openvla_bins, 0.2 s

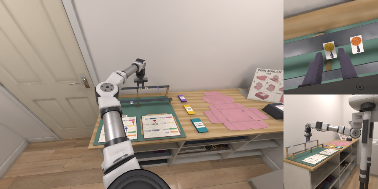R -10 -68 829, 0 65 76, 100 -7 6, 29. Base. Camera 1477, 0 -78 -63

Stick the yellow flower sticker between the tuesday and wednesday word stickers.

127 127 129 128 128 128 67 128 128 128
